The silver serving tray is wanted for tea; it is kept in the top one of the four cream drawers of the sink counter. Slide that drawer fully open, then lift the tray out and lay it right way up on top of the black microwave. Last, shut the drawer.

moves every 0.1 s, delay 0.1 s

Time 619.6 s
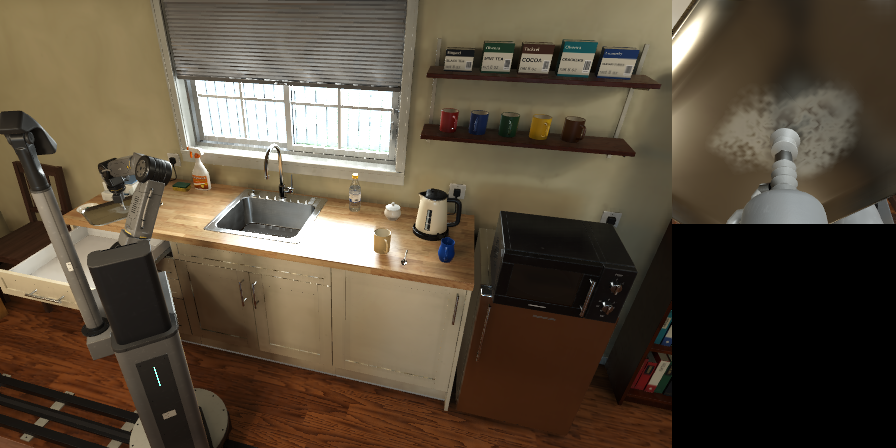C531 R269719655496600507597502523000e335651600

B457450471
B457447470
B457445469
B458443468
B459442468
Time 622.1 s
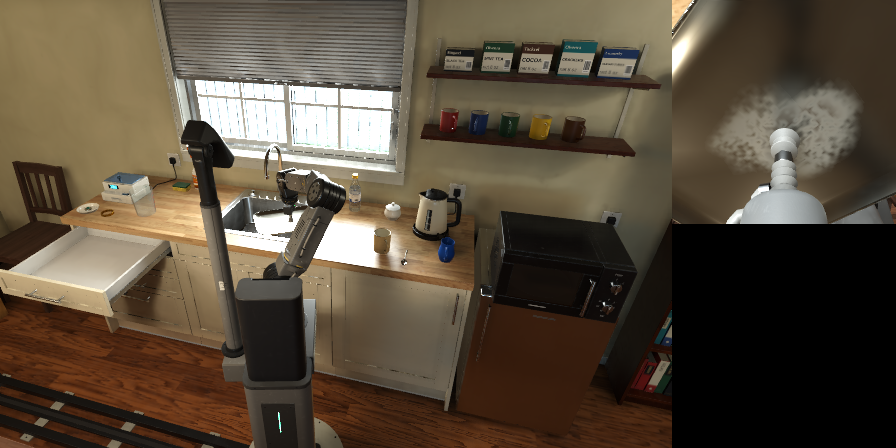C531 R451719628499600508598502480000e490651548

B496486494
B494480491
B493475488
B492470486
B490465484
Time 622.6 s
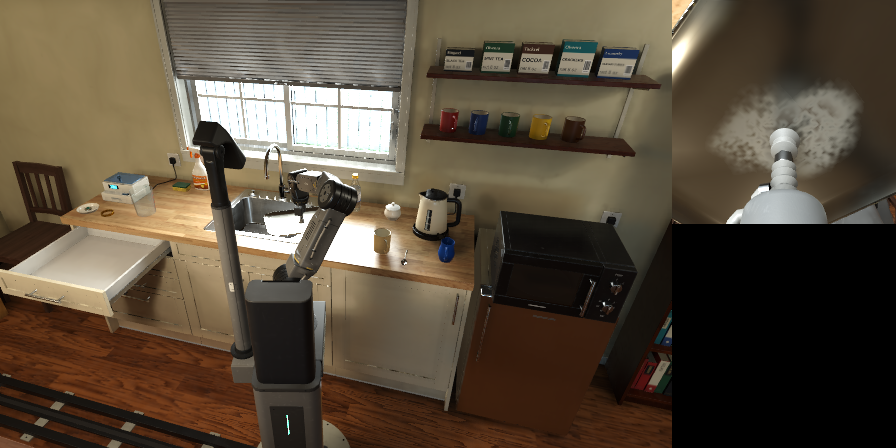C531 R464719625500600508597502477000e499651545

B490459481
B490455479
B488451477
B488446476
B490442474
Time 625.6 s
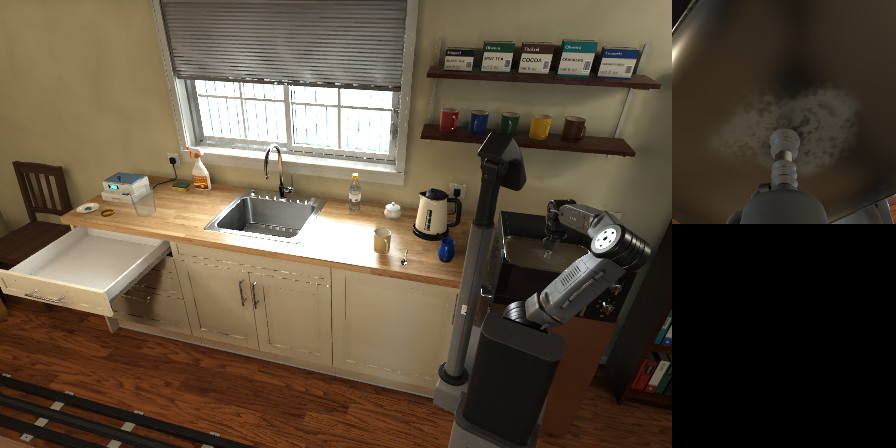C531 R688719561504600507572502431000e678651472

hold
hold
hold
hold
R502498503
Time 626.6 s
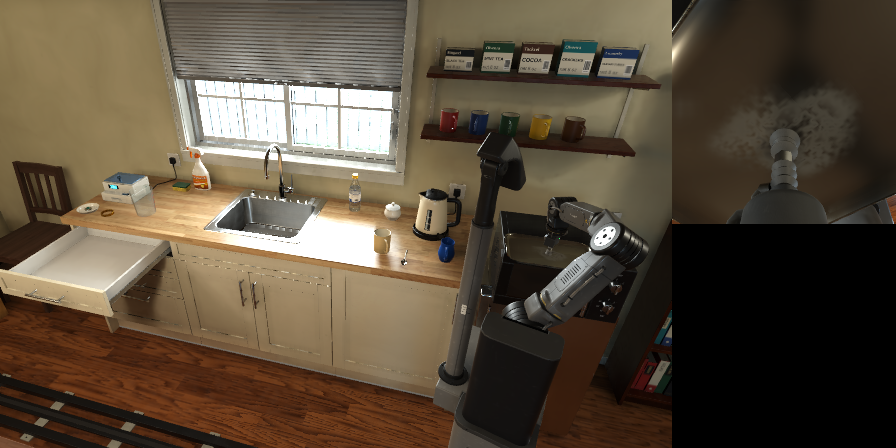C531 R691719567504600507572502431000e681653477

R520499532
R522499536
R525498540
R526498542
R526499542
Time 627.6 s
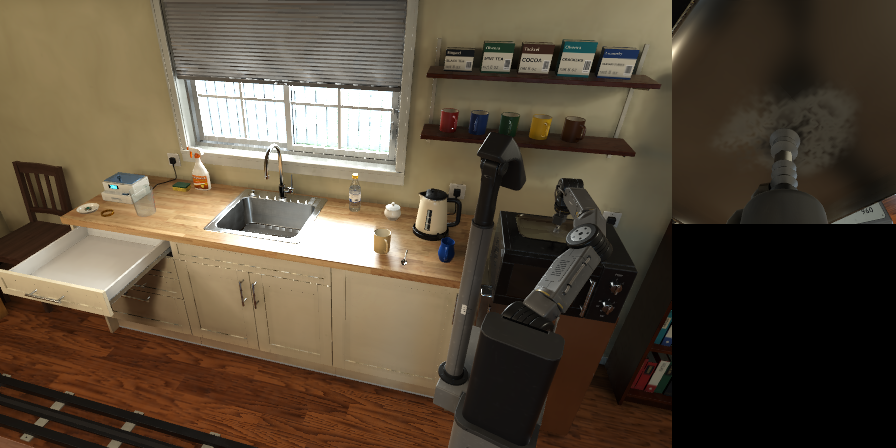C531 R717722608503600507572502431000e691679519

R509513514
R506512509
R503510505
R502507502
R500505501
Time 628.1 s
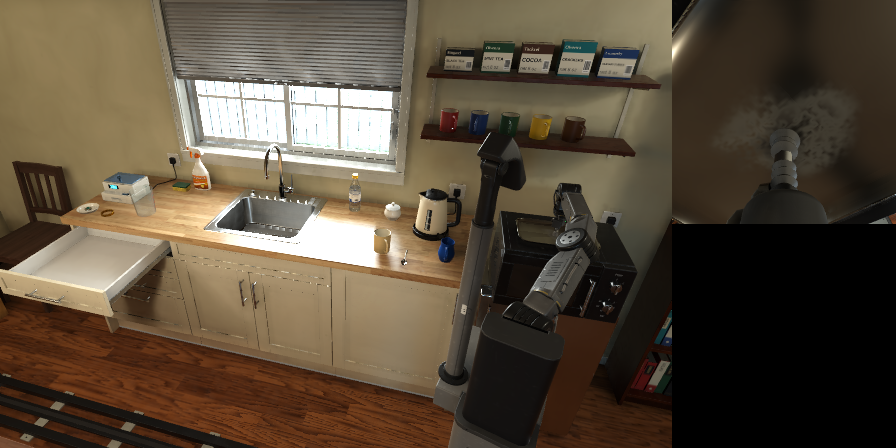C531 R721730614504600507572502431000e689688529

R500503500
R500501499
hold
hold
R500503499499500500530
hold
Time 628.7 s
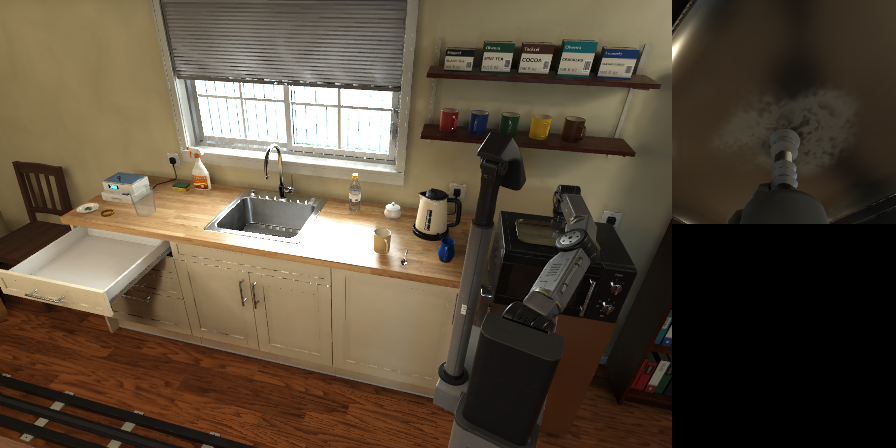C531 R721731615504600507572502431000e690689529

hold
hold
hold
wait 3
R498498500
R496494499501501500500
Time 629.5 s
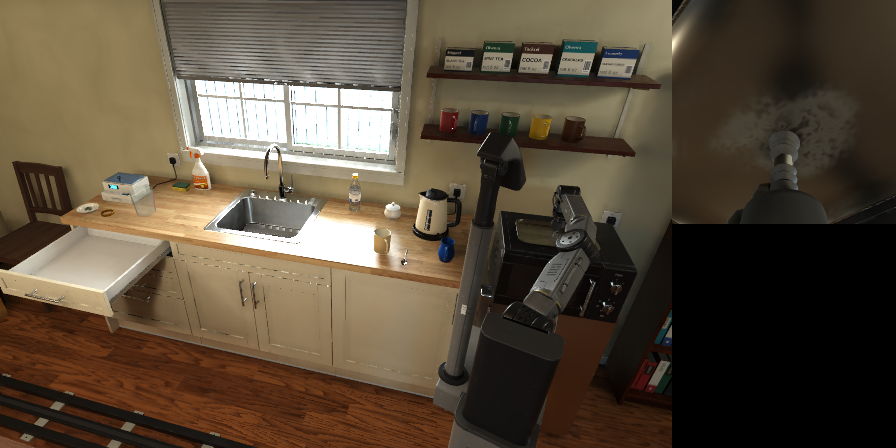C531 R721732614504600507572501431040e690689529

R493488497
R490481494501501500500
R483478491502503501500
R475476488504504501500
R467479484505506500500
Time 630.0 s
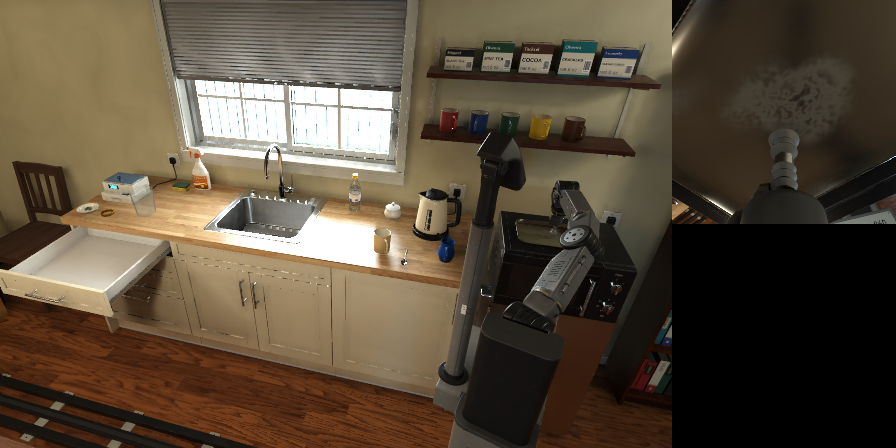C531 R716724612504600509570503429040e690682524

R459488480506507501500
R455496479507508501500
R454500478507508501500e491471466
R454501478506508501500
R456501479506508501500
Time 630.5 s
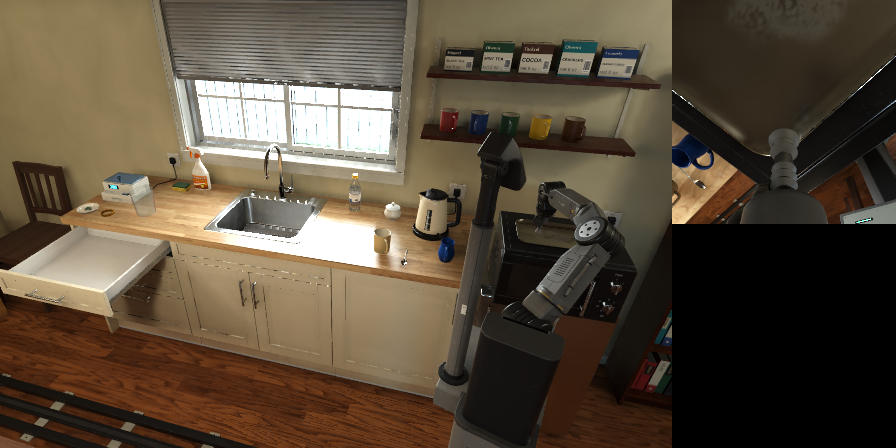C531 R693719601506598520560513421040e687664504

R459501481506507501500
R464501483505506502500
R470501485504505502500
R476501488504504501500
R481500491503503500500
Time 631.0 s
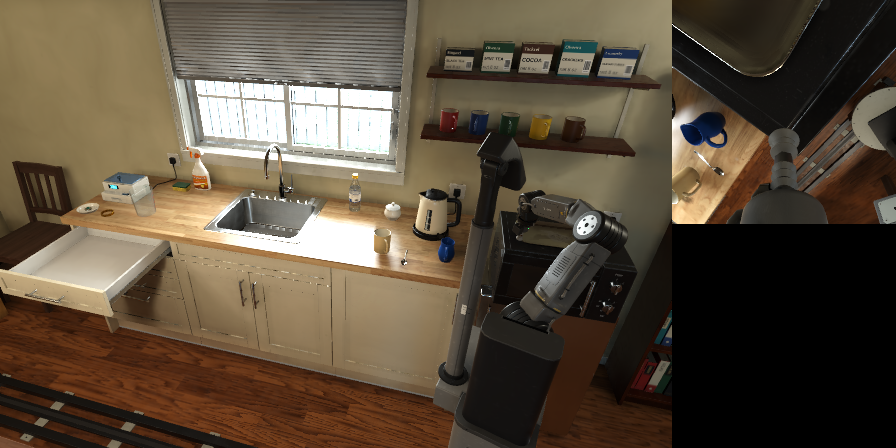C531 R674719592508595529550522416040e675651492

R487500494502502500500
R493501497
hold
R500500500
R500499500500501500500
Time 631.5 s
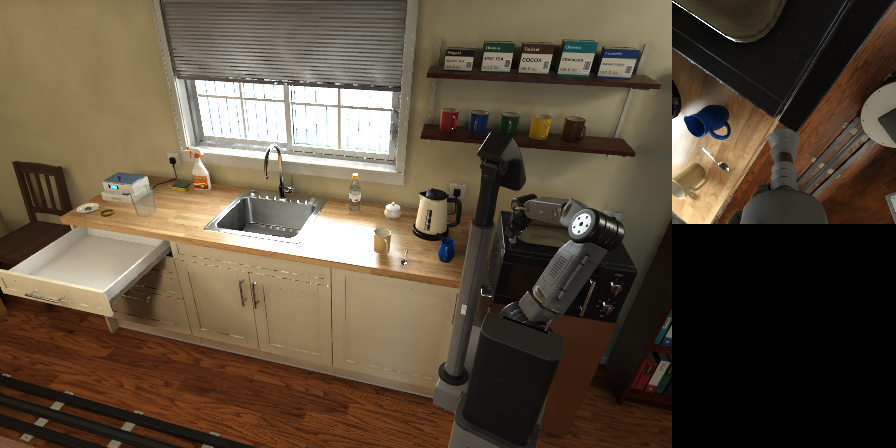C531 R666720588509594533546525415040e670648489

hold
R500500500
B500502501
B499506504
B497511507
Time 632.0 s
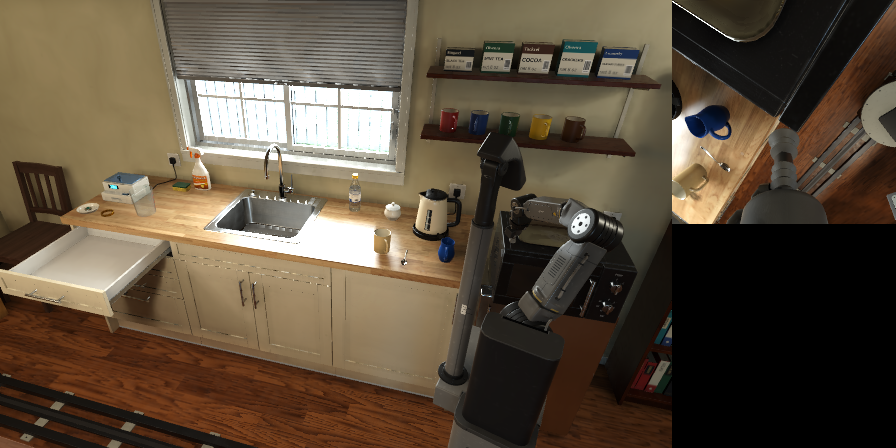C531 R665720589509594533545525415040e670648489

B495517511
B493523515
B492529519
B492535522
B491540525
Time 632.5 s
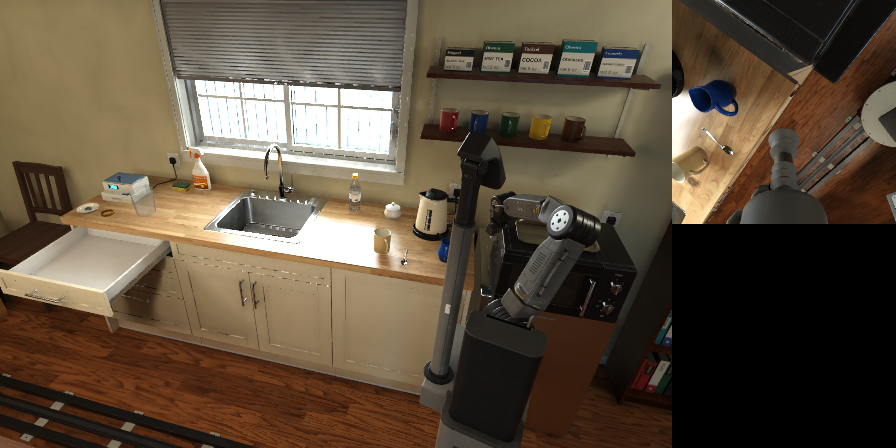C531 R646719594507594533550525417040e658648494

B490545528
B491550531
B491555534
B492559536
B493563538
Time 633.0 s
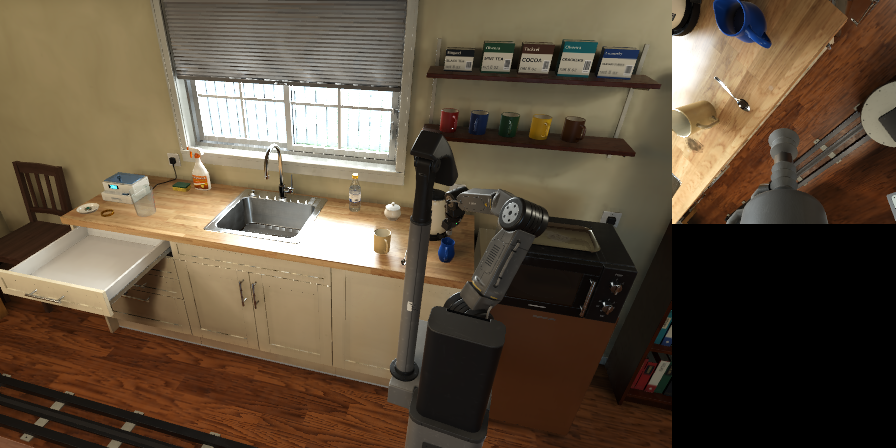C531 R604720604503594534559525424040e629648506

B494565540
B497567541
B499570541
B501571542
B503571543
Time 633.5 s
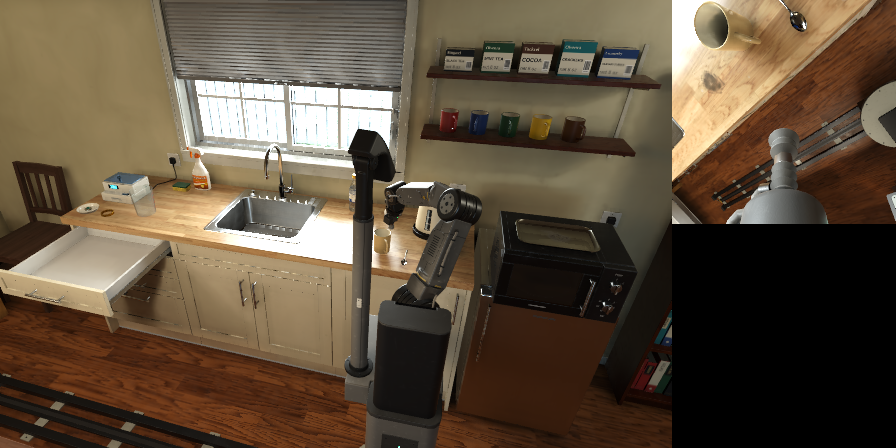C531 R547720616498594534571525434040e588648522

B505570542
B508569541
B510567541
B511565540
B513562538
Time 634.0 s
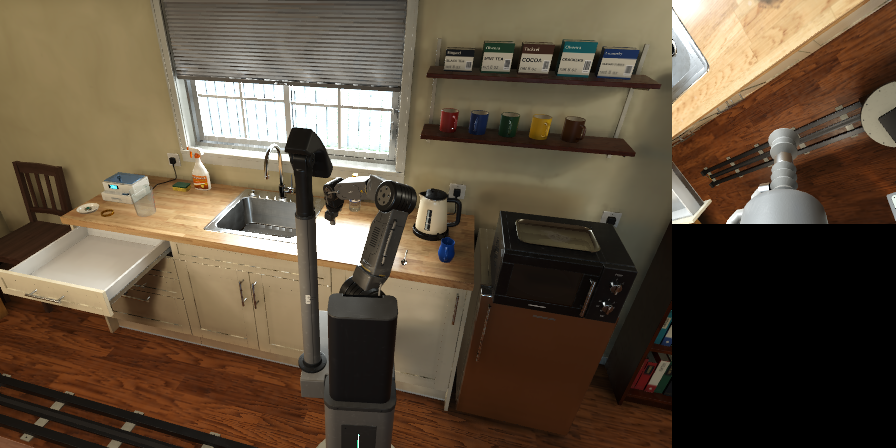C531 R488720624492594533580525446040e543648537

B514558535
B514553533
B515548531
B515544529
B513539526
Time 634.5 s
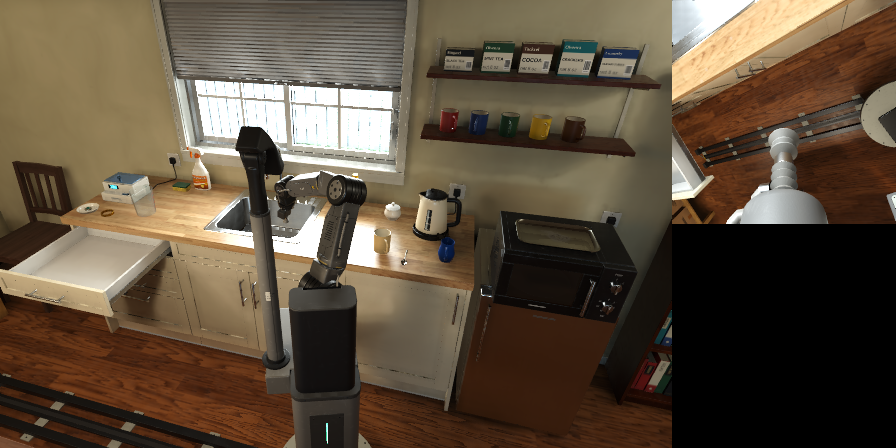C531 R442720628488594532587525457040e506648549

B512533522
B512527519
B510522515
B507517512
B505511508
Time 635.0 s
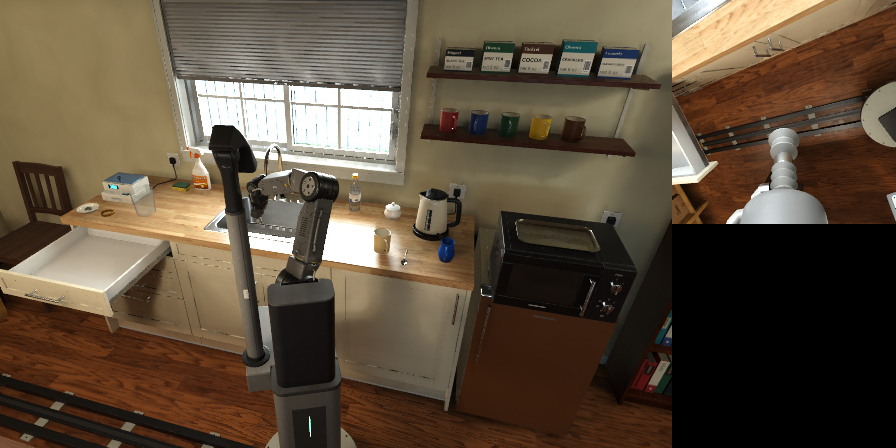C531 R417720630486594531590525463040e484648556

B502506504
B501503502
B503505503
B505511507
B508517512
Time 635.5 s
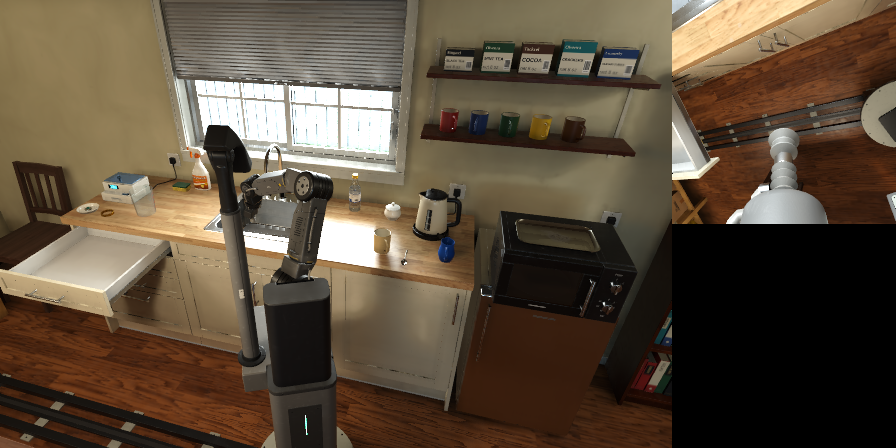C531 R410719630485594530590526466040e479648557

B511523516
B514528519
B517533522
B520537525
B523541528
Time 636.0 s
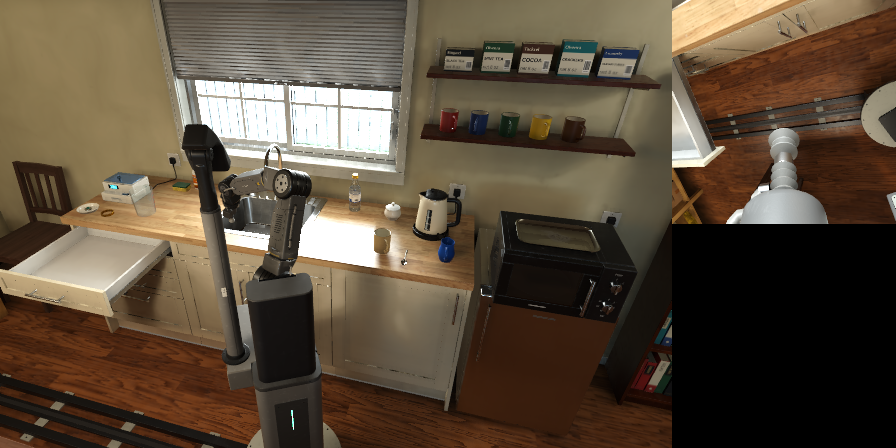C531 R385719630483594529593525472040e462648562

B526544531
B529547533
B532550536
B536552538
B539553539
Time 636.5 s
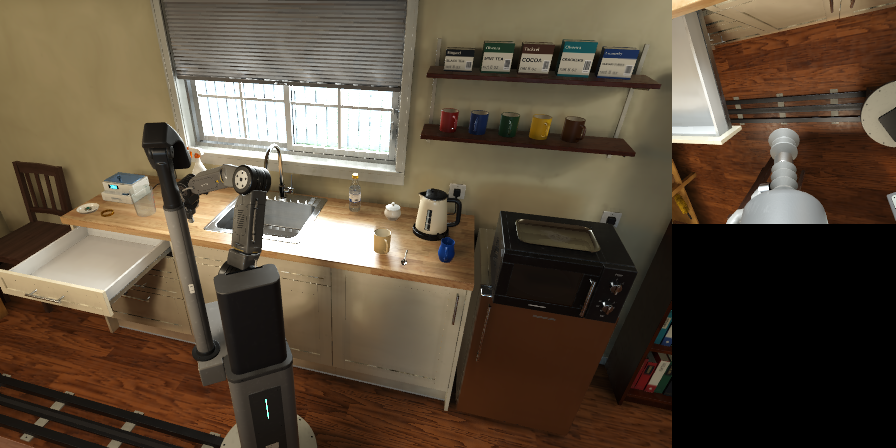C531 R342719629479594527595525484040e427648571

B542554540
B545554541
B547553542
B549552542
B550550541
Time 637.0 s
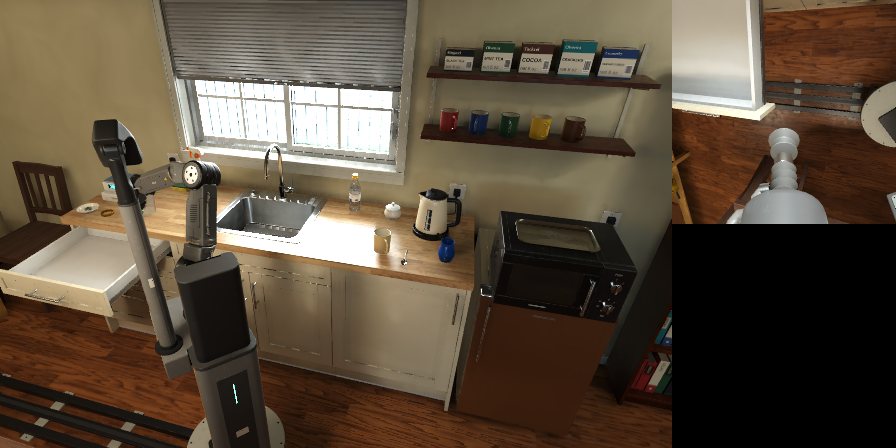C531 R288720627476594523597525500040e383648582

B551547541
B552544540
B551542539
B550539538
B548534536
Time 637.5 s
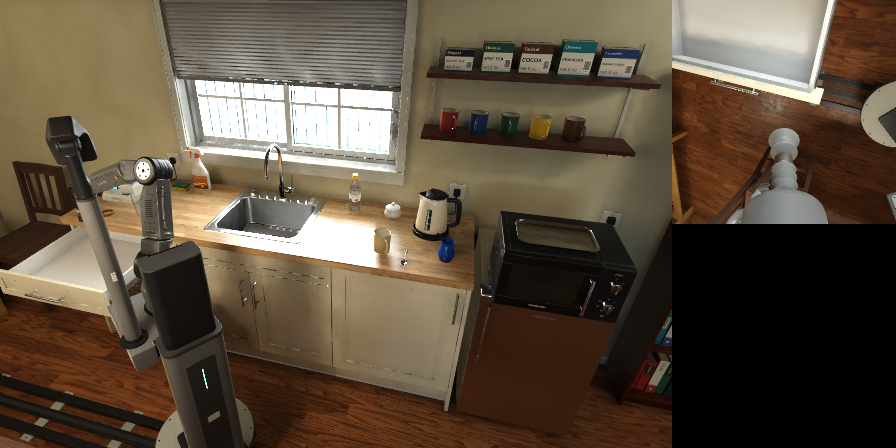C531 R238720622472594519596525515040e338648592

B546531533
B543527530
B539524528
B535521525
B532516522
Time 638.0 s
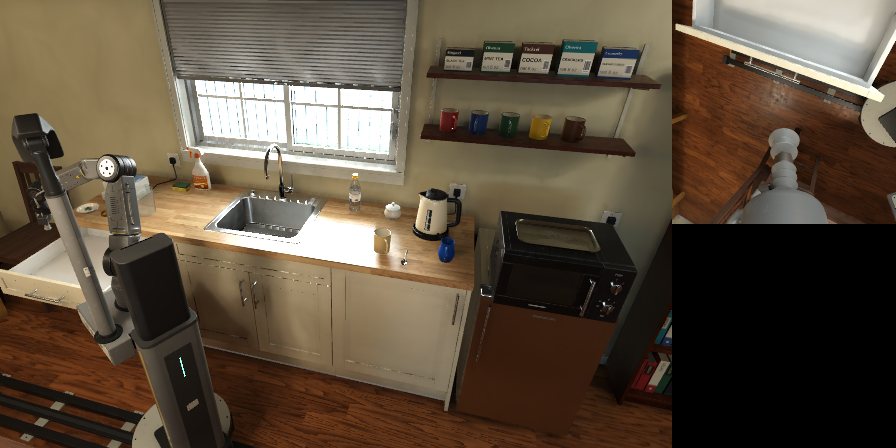C531 R202720616470594516593525526040e303648599

B527513519
B521511515
B516508511
B511505508
B505503504
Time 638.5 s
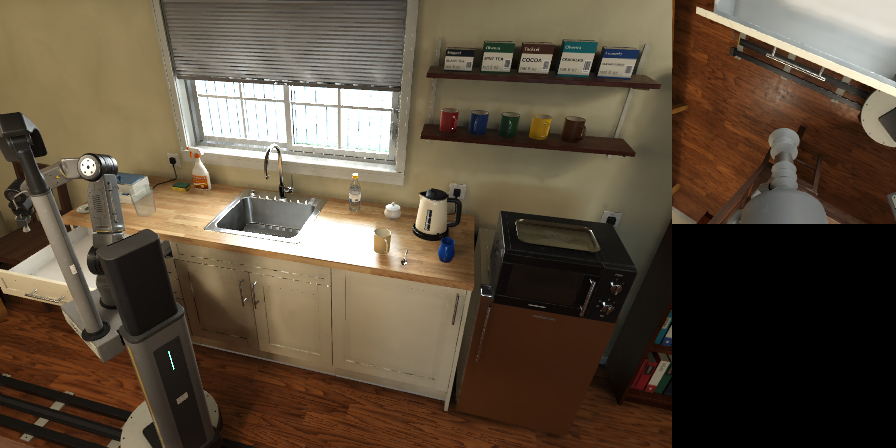C531 R185720613469594514591525532040e285648602

hold
hold
hold
hold
hold
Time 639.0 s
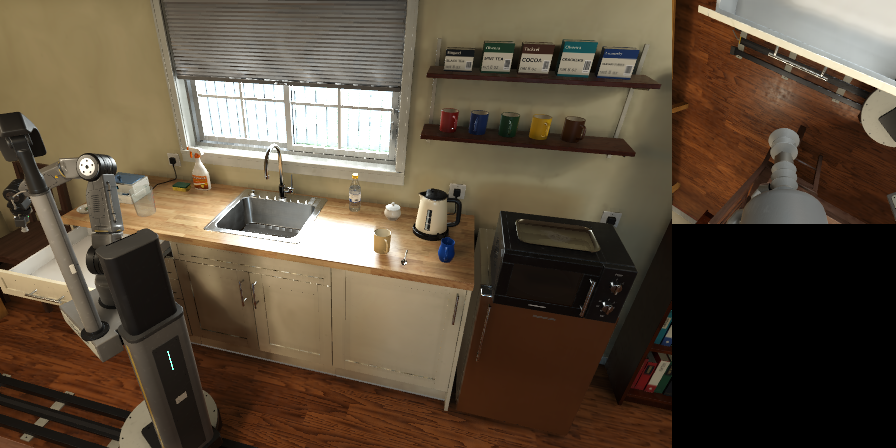C531 R184720613469594514591525532040e283648602

hold
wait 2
R501504500502500499500
R502508499504500498500
R502513497506501497500
R504520497508502495500
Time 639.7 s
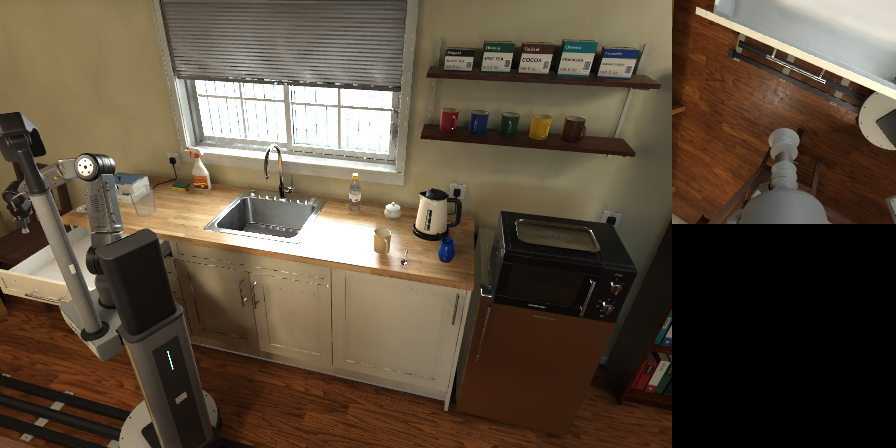C531 R184721613470594516592523533040e282647601

R505526497511502494500
R506530496514502493500
R507533495515502492500
R507535495516502491500
R508536495516502491500
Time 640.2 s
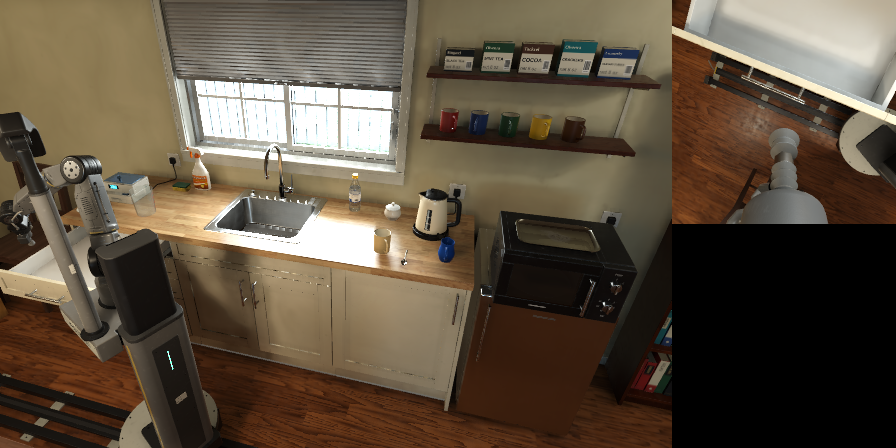C531 R187736611483591538595504532040e271647596

R508536495516502491500
R507536495517502491500e459523508
R507536495517502491500e457527507
R507536495516502491500
R507536495516502492500
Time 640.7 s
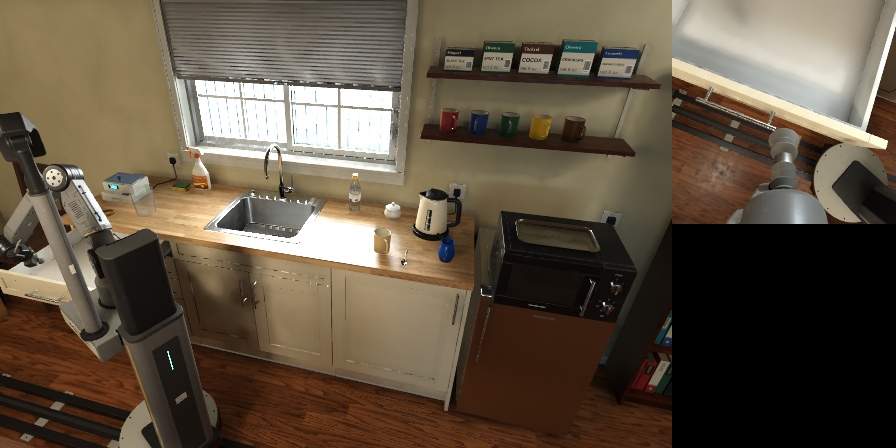C531 R191756608500576565594478526040e250658599

R508535495517503492500
R508535495517503491500
R507535495516502491500
R507535495516502491500
R507535495516502491500
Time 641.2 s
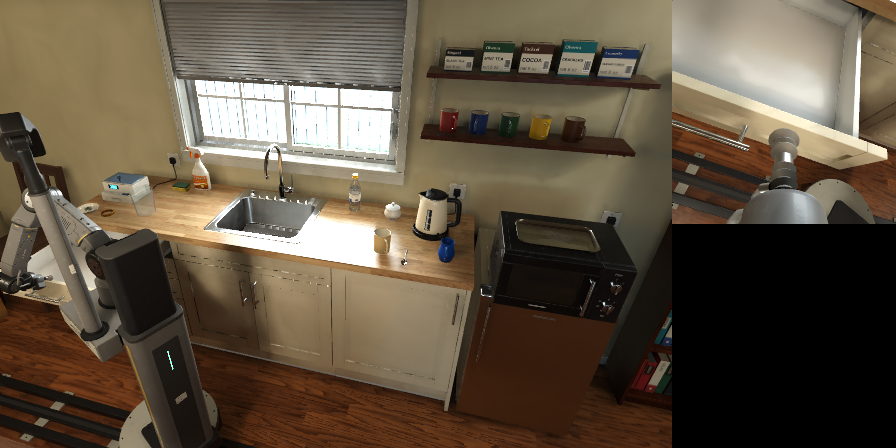C531 R195774606513554583590459513040e226678595

R507535495516502491500e471553484
R507536497516502491500e475553480
R507539500516502492500e478552468
R506543504515502492500e483553463
R505544510513502493500e490556473
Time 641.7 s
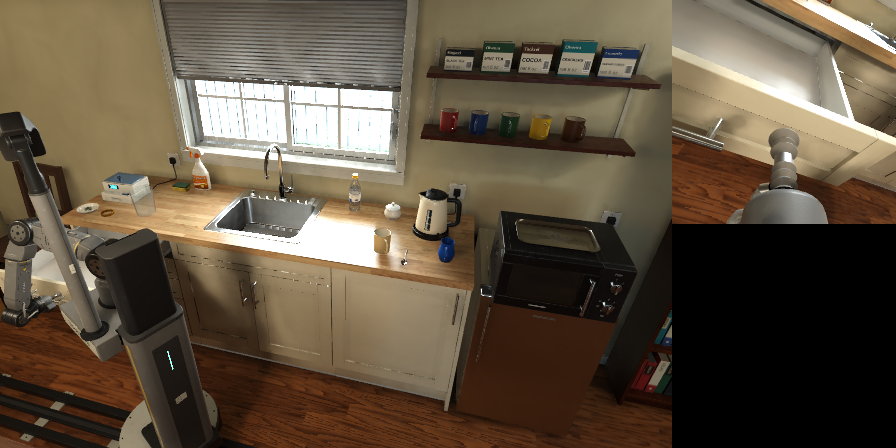C531 R199797604524519595581441491040e210707583

R505537516510502494500
R506528519507501496500e500536492
R507516521e500517493
R506505521e500503501
R505500519500500500500
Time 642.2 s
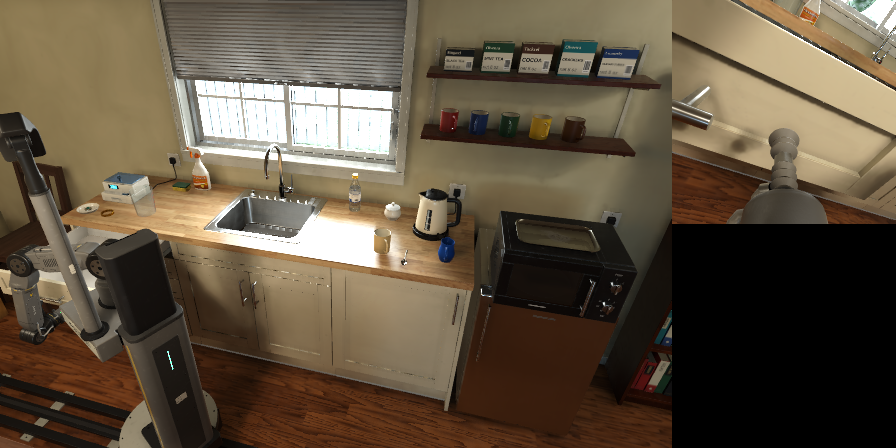C531 R202814612528500596574437479040e208729574

R505500517
R505500518
R506499522
R509499531
R512500541
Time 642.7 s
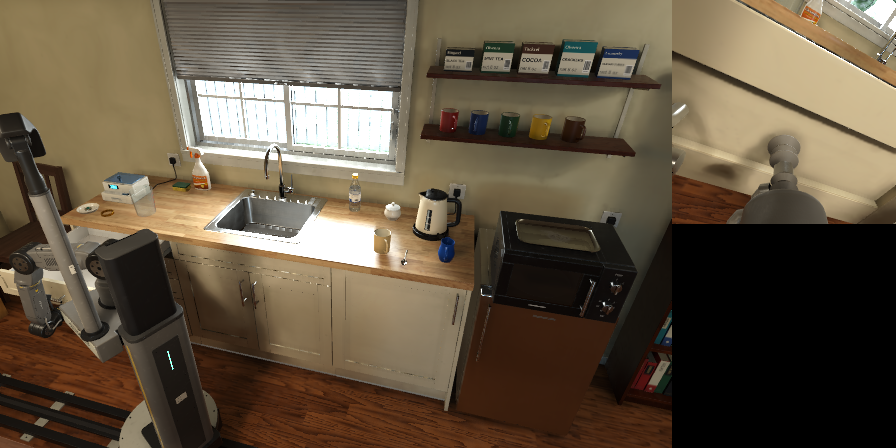C531 R205814622527500596574437479040e208729578

R514500548
R515500552
R516499555
R516499555
R516499554
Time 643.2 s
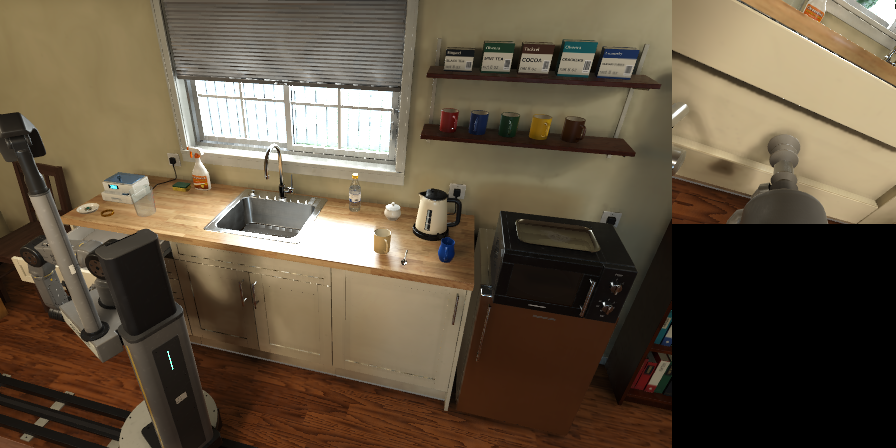C531 R212815648528500596574437479040e211729590

R516499554e513502531
R516500554e515504532
R516500555
R516500554
R516499554
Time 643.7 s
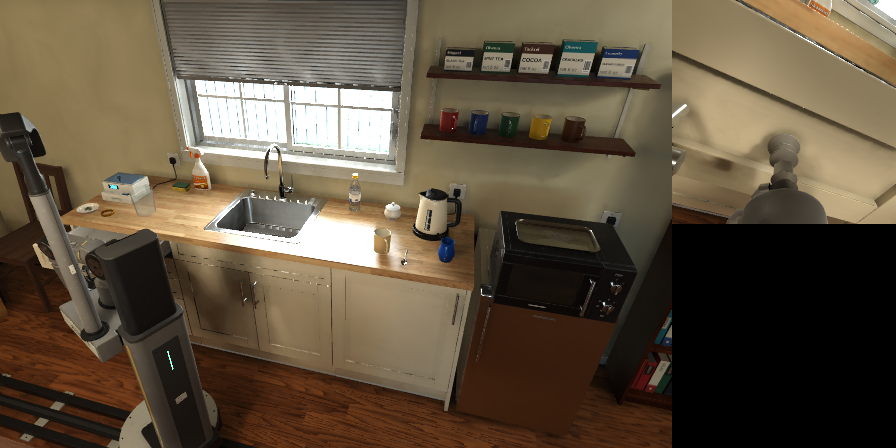C531 R221814676528500596574437478040e218731606

R516499554
R516499554
R516500553
R515500552
R514499547
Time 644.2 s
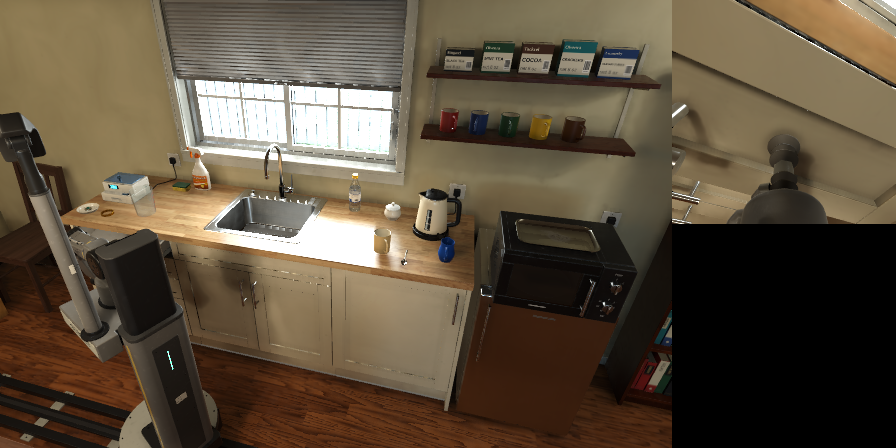C531 R229814705528500596574437478040e228737619

R513499542
R511499535
R509500528
R506500522
R505500516
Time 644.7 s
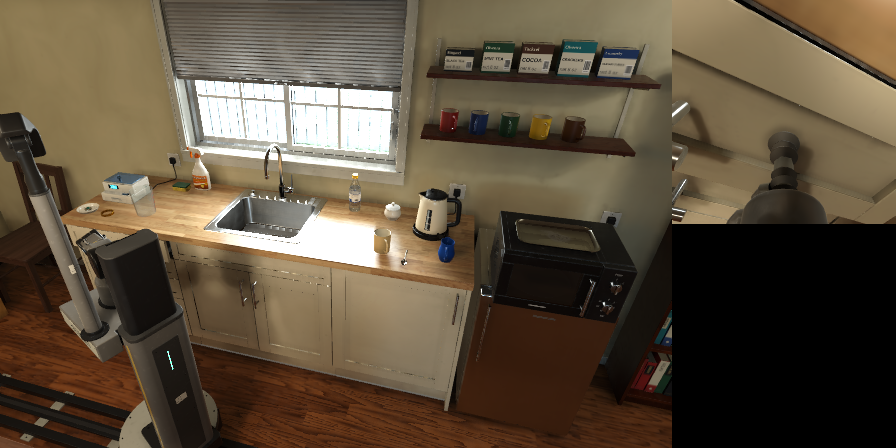C531 R235814725528500596574437478040e239746627

R504500513
R503500511
R503500510
R503500508
R502500504
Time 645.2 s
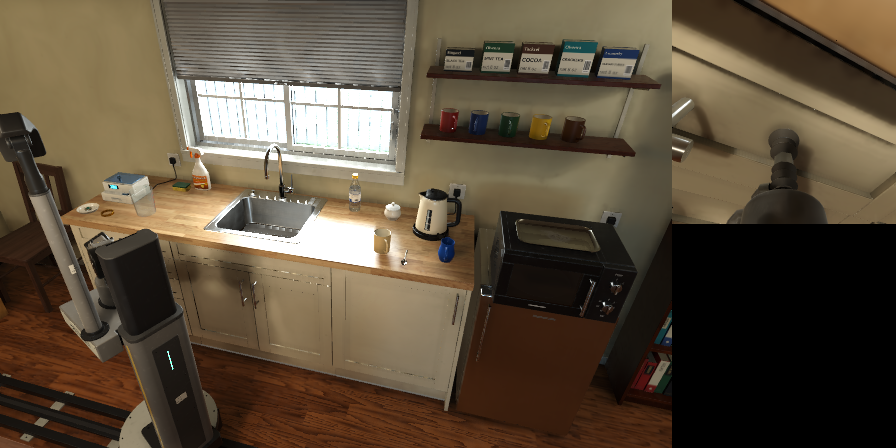C531 R236814732528500596574437478040e245750629

hold
hold
R499500497
R497500492499500500500
R495499485498500500500
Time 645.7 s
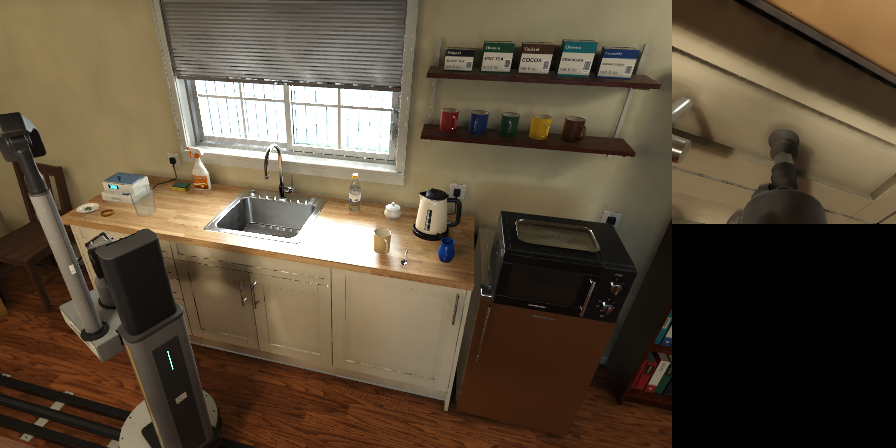C531 R237814732528500596574437479040e245751629

R494499478497500501500
R492497471496500502500e475472488
R490495466494500502500
R489492462492500502500
R489489462491501502500
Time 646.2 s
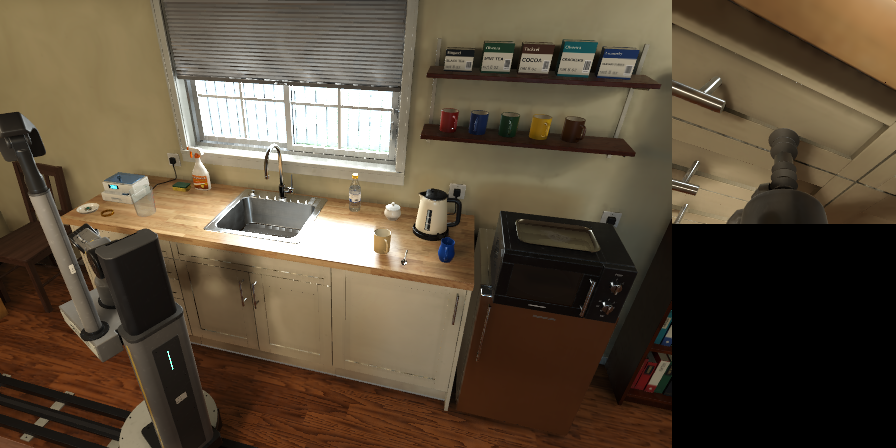C531 R232813717527509596576437485040e234737625

R490487466491501502500
R491487471491500503500
R493489476492500502500
R495491481494501502500
R496493487496501501500
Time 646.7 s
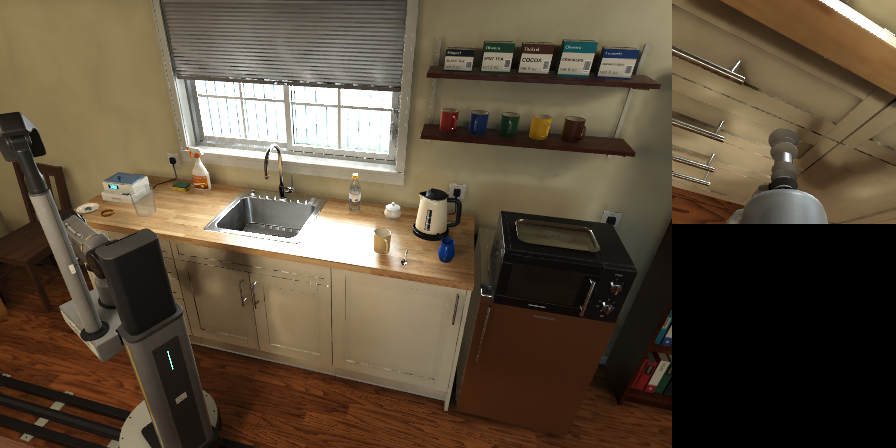C531 R228806700526525593579439495040e227716619

R497495492497500501500
hold
R500500499
hold
hold
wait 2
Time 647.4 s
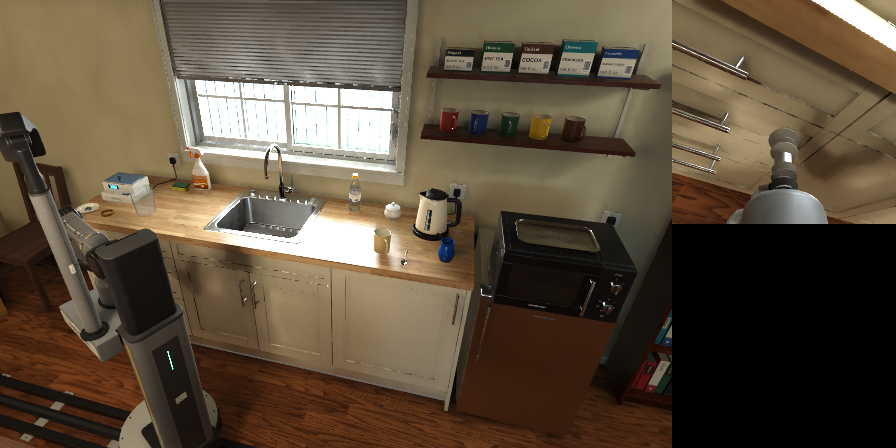C531 R227804697526529592580440496040e226711617

R501500501
hold
hold
hold
hold
hold
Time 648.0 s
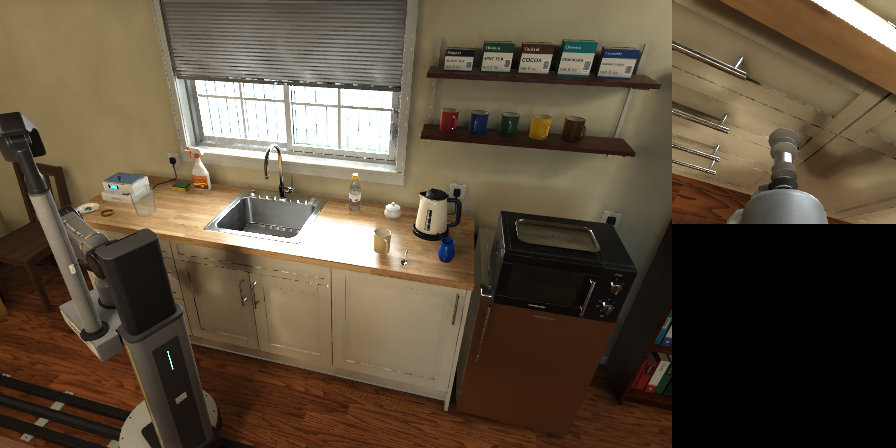C531 R227804697526529592580440496040e226711617

hold
hold
hold
hold
hold
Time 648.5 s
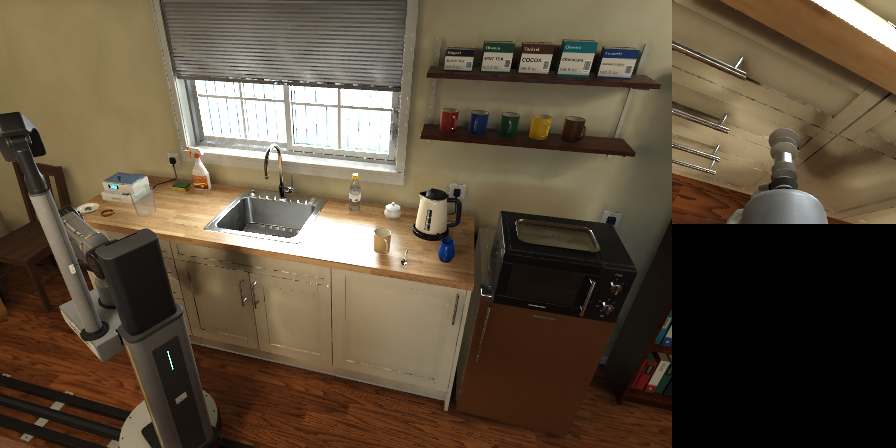C531 R227804697526529592580440496040e226711617

done
